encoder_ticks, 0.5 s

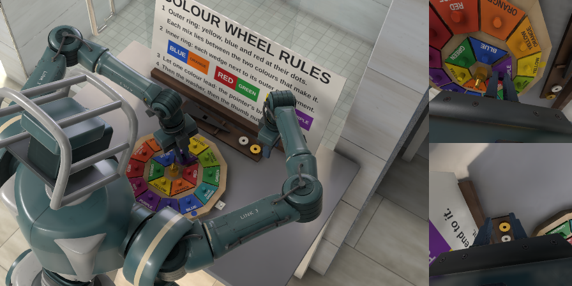R joints 98 36 -106 79 -82 80 -48, 544 -212 65, 0 0 -100, -100 1 0, 38. L joints 96 21 -103 108 -87 66 -24, 384 -18 53, 0 -22 -98, 94 -34 7, 12. Torso joints 357. Base. Camera -296 -528 1401, 47 28 -83, 56 -83 4
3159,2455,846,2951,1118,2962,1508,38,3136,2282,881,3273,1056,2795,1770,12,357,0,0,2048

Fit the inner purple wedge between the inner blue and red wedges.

3159,2455,846,2951,1118,2962,1507,38,3128,2283,875,3275,1041,2786,1772,8,357,0,0,2048
